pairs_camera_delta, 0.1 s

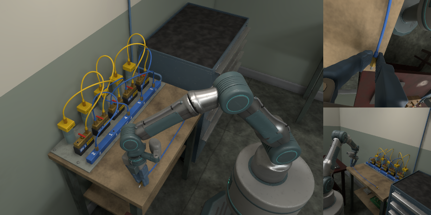R -68 297 1136, 16 78 61, 86 19 -47, 12. Base. Camera 1051, 3 -71 -70

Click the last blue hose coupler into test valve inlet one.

position x=-12 y=-16 z=-8 rotation rx=+2.1 ry=-2.9 rz=-0.5 grip=-6 | base forward=+0 left=+0 turn_left=+0.0
